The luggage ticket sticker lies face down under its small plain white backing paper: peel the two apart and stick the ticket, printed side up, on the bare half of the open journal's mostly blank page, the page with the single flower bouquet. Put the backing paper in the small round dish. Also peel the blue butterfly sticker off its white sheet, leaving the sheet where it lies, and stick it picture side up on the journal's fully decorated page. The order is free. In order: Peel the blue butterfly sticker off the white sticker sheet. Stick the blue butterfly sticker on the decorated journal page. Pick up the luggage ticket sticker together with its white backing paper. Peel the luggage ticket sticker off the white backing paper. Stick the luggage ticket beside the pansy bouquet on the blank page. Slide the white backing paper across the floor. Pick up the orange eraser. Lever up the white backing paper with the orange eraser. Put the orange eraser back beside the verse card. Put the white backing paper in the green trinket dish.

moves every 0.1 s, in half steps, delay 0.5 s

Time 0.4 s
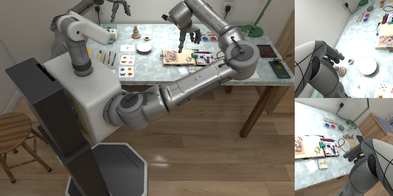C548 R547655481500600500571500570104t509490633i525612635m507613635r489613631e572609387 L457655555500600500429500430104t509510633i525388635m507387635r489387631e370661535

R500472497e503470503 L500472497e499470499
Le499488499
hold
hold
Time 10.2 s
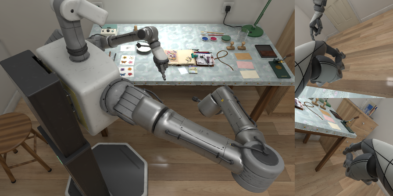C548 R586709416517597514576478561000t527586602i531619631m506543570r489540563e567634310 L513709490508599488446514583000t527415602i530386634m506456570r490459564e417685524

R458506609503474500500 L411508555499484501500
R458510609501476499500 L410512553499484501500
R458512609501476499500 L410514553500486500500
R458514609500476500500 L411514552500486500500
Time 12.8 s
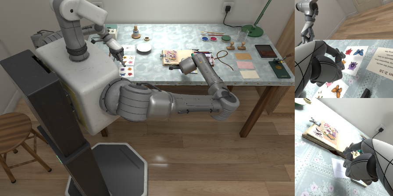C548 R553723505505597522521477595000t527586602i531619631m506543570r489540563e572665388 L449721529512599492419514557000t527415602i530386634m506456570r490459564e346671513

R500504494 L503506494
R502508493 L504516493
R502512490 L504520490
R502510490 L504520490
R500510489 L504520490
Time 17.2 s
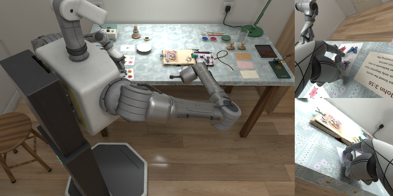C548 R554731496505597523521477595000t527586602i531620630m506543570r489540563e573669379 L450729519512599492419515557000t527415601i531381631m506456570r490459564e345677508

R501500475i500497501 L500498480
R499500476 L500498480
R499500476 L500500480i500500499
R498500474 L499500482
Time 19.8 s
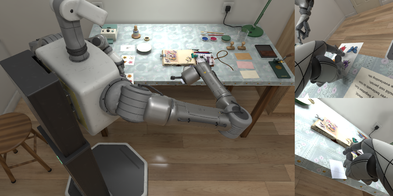C548 R553718484505597522521477595000t527586602i531618631m506543570r489540563e577663367 L450729509512599492419514557000t527415601i531380631m506456570r490459564e342679505

R500498497 Li500501501
hold
hold
R499500499 Li499500500
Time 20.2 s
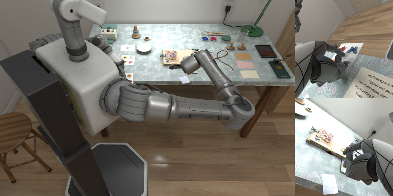C548 R551706487505597522521477595000t527586602i531618631m506543570r489540563e579656371 L450729509512599492419514557000t527415601i531381631m506456570r490459564e342679505

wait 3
R499498499
Rt499498503i499500500m500500499 Li501500500
Rt496485516i496499501m500501500r500500501
Rt489453532i490497502m501501504r500501503
Rt485424531i489495503m501503507r501501505
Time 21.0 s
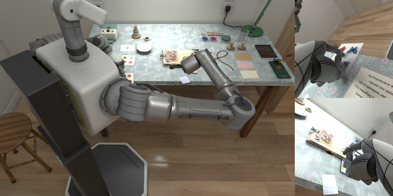C548 R551706487505597522521477595000t527586602i531618631m506543570r489540563e579656371 L450729509512599492419514557000t527415601i531381631m506456570r490459564e342679505

Rt486427518i491495502r501501505
Rt491446501i494496501m500502505r500502505
Rt496472496m500501504r500502504
Ri499499500m500501503
Rr500501501
hold
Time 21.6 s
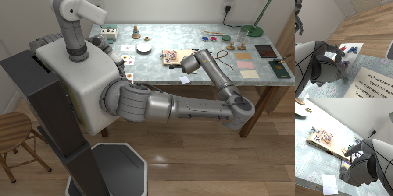C548 R551706487505597522521477595018t518545632i522616633m507544574r489541566e579656372 L450729509512599492419514557000t527415601i531381631m506456570r490459564e342679505

R497498497500502503500t501503500i500493501
R482500495498508516500t501507500i500490501
R465500495495516532500t502510500i500488501 Li499500500
R449502493492522547500t502510500i500489500
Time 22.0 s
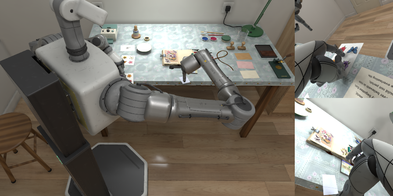C548 R551706487505597522521477595071t509491633i516612634m507547580r490543571e579656372 L450729509512599492419514557000t527415601i531381631m506456570r490459564e342679505

R441502490492528555500t502510500i500489500
R437506489489530558500t502510500i500489500
R434506489488532559500t502511500i500490500
R434506489483532558500t502511500i500489500 Li500501500
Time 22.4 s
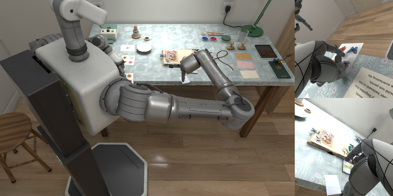C548 R548706487498598521526480594063t510496634i516603635m507547580r489544571e578656372 L450729509512599492419514557000t527415601i531381631m506456570r490459564e342679505

R431506489483532558500t502511501i500489500
R431508489482532556500t502510501i500489500
R431508489479532556500t501508500i500496500 Li501500501
R431508489475530555500t501507500i500496500e470552512 Li501501501
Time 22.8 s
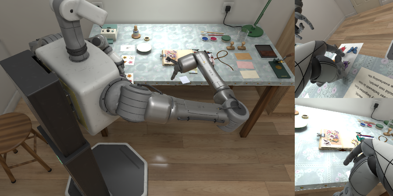C548 R535707485465592518548501588044t512508633i516590635m507547580r489544571e576663373 L450729509512599492419514557000t527415601i531381631m506456570r490459564e342679505

R431510489473530553500t501504500i500499500 Li501501501
R428510489473532553500t500507499i501488498m500500499r500500499 Li501500500
R428510486471532553500t500499500i500499500m500501500r499500500
R425508486468530553500t500502500i499499500m500500501r500499500 Li500499499
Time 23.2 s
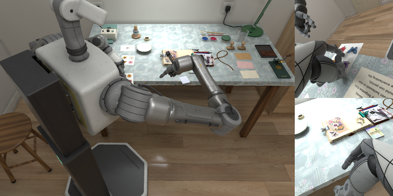C548 R520708483435573520560534572024t514521634i517577635m507547580r489544571e572672375 L450729509512599492419514557000t527415601i531382631m506456570r490459564e342679505

R425508486466528552500t500510498i500493498m500500499r500500499
R425508486464526549500t502523493i503479493m500500496r500500497 Li499500500
R425510486464526546500t500500501i500501501m500499500r500501500 Li499501500
R431516489467522543500m500500502r500500501
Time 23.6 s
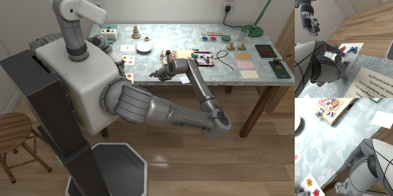C548 R504709481416548525554569548014t515528634i517570635m507547580r489544571e566682377 L450729509512599492419515557000t527415601i532381631m506456570r490459564e342679505

R438526490471518536500m500500502r500500502
R456542495480512525500t499495501m500501501
R472554499488508514500 Li500501501
R482560504e466532494
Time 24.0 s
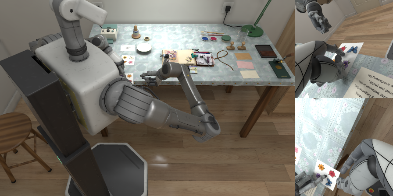C548 R488710479409524535531593518000t517542631i519558631m507547578r489543569e558692378 L450729509512599492419514557000t527415601i531380631m506456570r490459564e342679505

R486556505499500501500
R486544505
R487528504
R493514501
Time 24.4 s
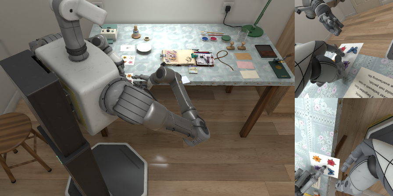C548 R477716479410510542510599498013t515530635i517571636m507547580r489544571e549701378 L450729509512599492419514557000t527415601i531381631m506456570r490459564e343679505

hold
hold
R500498497
hold
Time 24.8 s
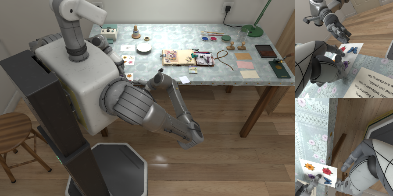C548 R474727480410509543508600496013t515530635i517571636m507548581r489544571e544706378 L450729509512599492419515557000t527415601i531381631m506456570r490459564e343679505

R496498499 Li501500500
R483500508 L500502497
R468502519 L500504497i500500499
R461502523 L500506497
R461502520 L499506499i500501500
R467500515 L500506497
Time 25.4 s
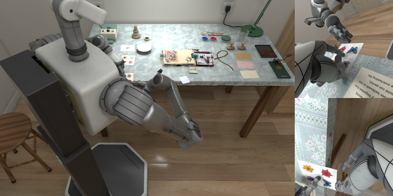C548 R473728480410509543508600496013t515530635i517571636m507548581r489544571e543707378 L450729509512599492419515557000t527415601i531381631m506456570r490459564e343679505

R471500511 L500506497
R476498509 L500506497
R480498508 Li500503501
R490498504
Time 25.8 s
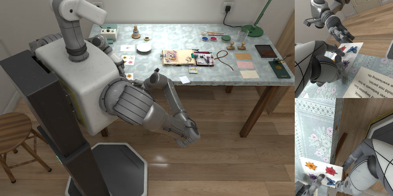C548 R468729484410509543508600496014t515530635i517571636m507548581r489544571e540708382 L450730509512599492419515557000t527415601i531380630m506456570r490459564e343679504

R497498500 Li500503502
Rm500499500 Li500504502
Li499504502
Rt501503500i500497500
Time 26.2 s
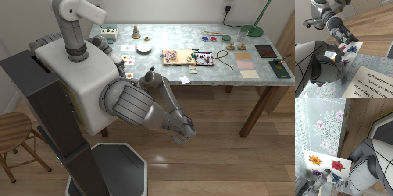C548 R461729487410509543508600496014t515530635i517571636m507548581r489544571e537709387 L450730509513599491419516557000t527415601i531379630m506456570r490459564e343680504

Rt501506500i500494500
Ri500494500 Li500504502
Rt501505500i500494500
Rt501505500i501494500 Li500505502
Rt501505500i501494500
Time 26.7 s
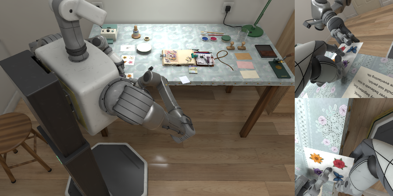C548 R460729487410509543509600496013t515530635i517571636m507547580r489544571e536709388 L450730509513599491419516557000t527415601i531380630m506456570r490459564e343680504

Rt501505500i501493500
Rt501505500i501494500
Rt501505500 Li499505502
Rt501505500i500497499
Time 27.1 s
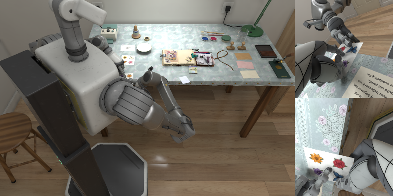C548 R460729487410509543508600496003t516536635i517564636m507547580r489544571e536709388 L450730509513599491420516557000t527415601i531380631m506456570r490459564e343680504

Rt500503498i500495498
Rt500507497i501490497m500500498r500500498 Li500506502
Rt501511495i502487495m500500497r500500497
Rt501511496m500500497r500500497
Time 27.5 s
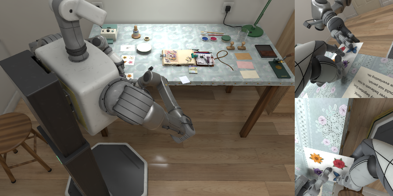C548 R460729487410509543508600496000t517542635i518557636m507547580r489544571e536709388 L450730509513599491419516557000t527415601i531381631m506456570r490459564e343680504

R500498494t501511497m500500497r500500497
R500498492t501508497i502490496m500500497r500500497
R500498489t500505499i501494498m500500497r500500497 Li499506503
R500498486t500504498m500500497r500501497 Li499507503
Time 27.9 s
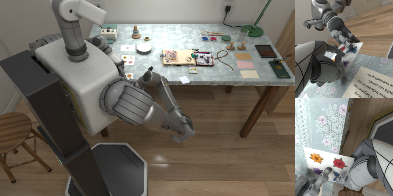C548 R460729487410509543508600496000t517543634i518555636m507547579r489544570e536709388 L450730508514599491420517557000t527415601i531381631m506456570r490459564e343680504

R500498483t500505498i501493498m500500497r500501497 Li498507503
R499498482t500506498i501491497m500500497 Li498507503
R499498482t500507498i502489497m500500497r500501498 Li497507503
R499498482t500509497i502488496m500501497r500501498
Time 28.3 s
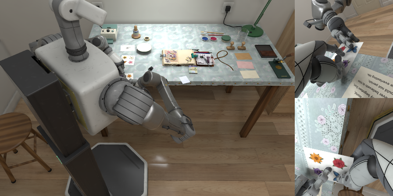C548 R460729487410509543508600496000t517543634i518555635m507547575r489544566e536709387 L450730508513599490419516557000t527415601i532380631m506456570r490459564e343680504

R499498476t500510497i502487495 Li497507502
R501498472t500508497i502490496m500501498r500501498e499508476
R499498467t500507498i502491497
R498498466t500507497i502489496 Li497510503
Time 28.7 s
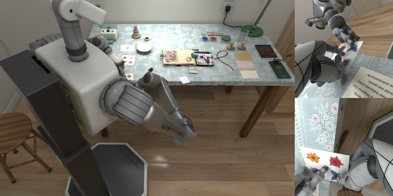C548 R460729484410509543508600496000t517543634i518556636m507547571r489545563e537709385 L450730508513599490420516557000t527415601i532379631m506456570r490459564e343680504

R499498467t500508497i501488495 Li497511504
R499498473t500509497i502487495 Li496511504
Rt500509497 Li496511504
Rt500509497 Li496512504
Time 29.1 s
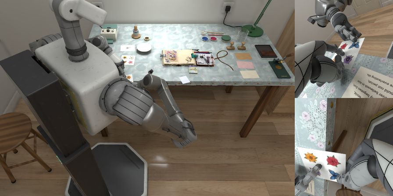C548 R460729480410509543508600496000t517544634i518555636m507548568r489546561e537710381 L450730508513599490420516557000t527415601i532379630m506456570r490459564e343680504

Rt500509497i501487495
Rt500508497
Rt500508497 L499504501i497512504
Rt500508497 L499498501
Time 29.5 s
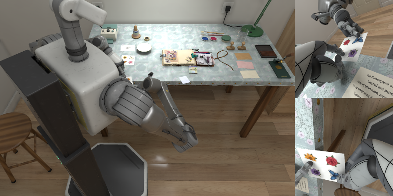C548 R460729475410509543509600496000t517544634i519555636m507548568r489546560e538711376 L450730508513599490420516557000t527415601i532379630m506456570r490459564e343680504

Rt500509497 L499492501i497513504
R500498494t500509497 L499488501
Rt500509497 L500484500
Rt500506498i501491497 L499482499i499506501
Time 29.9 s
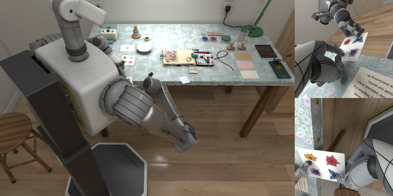C548 R460729474410509543508600496000t518544634i519555636m507548568r489546560e538711376 L450730508513599490420516557000t527415601i531380631m506456570r490459564e343680504

R500500500t500503499i500494498m500500501r500500501 L500482497501500501500i501498499
R499500504500502500500t500503499m500500503r500499502 Li502491497
R498498510500504500500t500504499i500495498m500499503r500499503 Li503489497
R500498514500506500500t500506499m500499503
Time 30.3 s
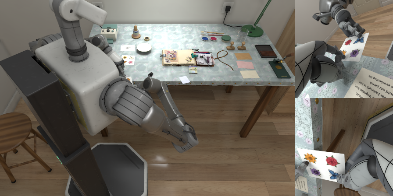C548 R460729474410509543508600496000t517544634i519555636m507548568r489546560e538711376 L450728509513599491419515557000t527415601i529390634m506456570r490459564e342679505

R500498517500506500500
R498500518500506500500 Li500499500
R498500518501506499500
R497498517501508499500
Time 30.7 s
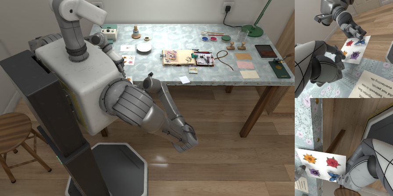C548 R460729475410509543508600496000t517542634i518554635m507548569r489546561e538711376 L450726509512599492419514557000t527415601i530387632m506456570r490459564e342677506

R498498516500508500500
R498498513
R498498510500504500500t501507498i501498500r500500501
R500498506
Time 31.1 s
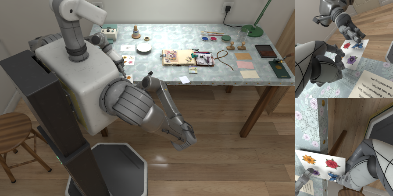C548 R460729479412509547508600495000t517541635i518553635m507547572r489545563e537711378 L450726509512599492419514557000t527415601i531382631m506456570r490459564e342677506

hold
Rt500504498i500494498m500500501
hold
hold
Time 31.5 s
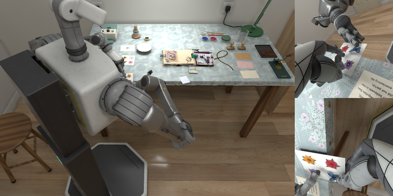C548 R459729483414509550508600495000t517541635i518553635m507547572r489545563e535711381 L450726509512599492419514557000t527415601i531382631m506456570r490459564e342677506

L499506499
L499514499
L500516497
L501514499
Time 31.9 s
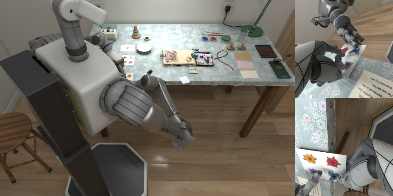C548 R459729483415509551508600495000t517543634i518555636m507547572r489545564e535712381 L450726509512599492419514557000t527415601i531382631m506456570r490459564e342677506

L501512499
L500512497
L500514497
Rt500504499 L499514499
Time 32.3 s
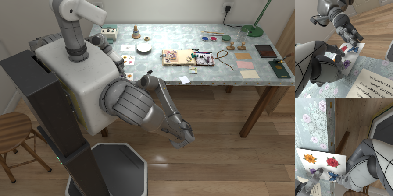C548 R459729483415509551508600495000t517542634i518555635m507547573r489545564e535712381 L450728509512599492419514557000t527415601i531382631m506456570r490459564e342678505

R499498499t500504499
Rt500504499 Li499504502
Rt500504499 L500510494i499505502
Rt500505499i501493498m500500499 Li499506502
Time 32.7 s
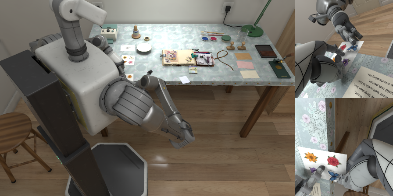C548 R459729483415510551508600495000t517543634i518555636m507547573r489545564e535712381 L450730509513599491419515557000t527415601i531379630m506456570r490459564e343679505

Rt500507498i502491497m500500498r500500499 Li499507502
Rt500507498r500500498
Rt500503499i500496499m500500499r500500499
Rt500499500i499501500m500500502r500500501 Li499506503
